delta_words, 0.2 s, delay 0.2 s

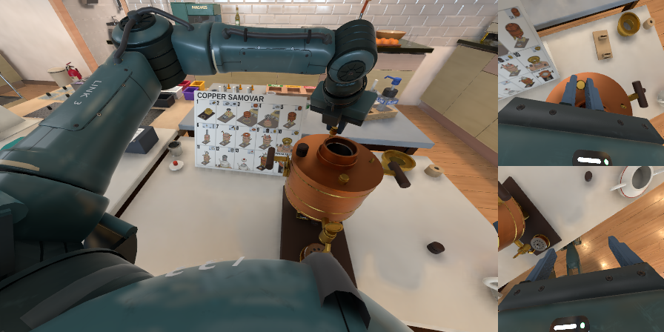R 409 223 79, -1 100 0, 87 1 -49, 98. L 223 230 376, 36 84 41, 75 0 -66, 17. Base. Head 22 45. Camera 505, 0 70 71, 100 0 0

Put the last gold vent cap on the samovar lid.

L down 10 near 1 close 9 B500500500
